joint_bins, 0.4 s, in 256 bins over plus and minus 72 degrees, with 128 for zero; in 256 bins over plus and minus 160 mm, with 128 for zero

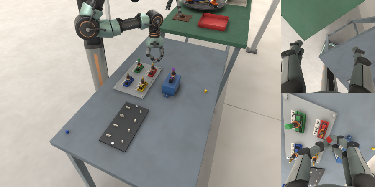R joints -41 13 135 8 -89 24, 223 -268 933, 8 -2 -100, 96 -27 9, 0, tips 0 -8 144, 12 13 148, -12 -1 143. L joints 19 4 93 4 -111 108, 509 258 995, 0 0 -100, 31 -95 0, 126, tips 0 75 145, 12 -74 147, -12 -74 147. Torso joints 885. Base. Camera -38 -1091 1512, 15 70 -70, 98 -21 0

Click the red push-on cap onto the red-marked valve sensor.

124 124 131 125 129 127 0 128 127 128 128 127 127 128 128 128 128 128 128 128 128 128 255 128 128 128 128 128 128 128 128 128 128 128 128 128
